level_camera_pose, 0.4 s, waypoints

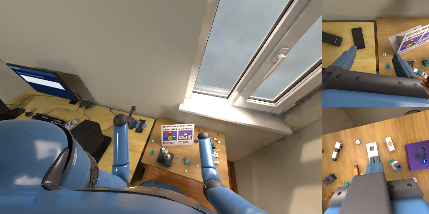R 408 885 289, 51 85 -16, -30 0 -96, 3. L -159 672 422, 25 85 46, 88 0 -48, 94. Base. Camera 1711, 0 76 65, 100 0 0
R602721322551585484470500404003 L460668356525585546588500452094 B500500500

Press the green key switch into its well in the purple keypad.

R602719299552585489478500403000 L460668355
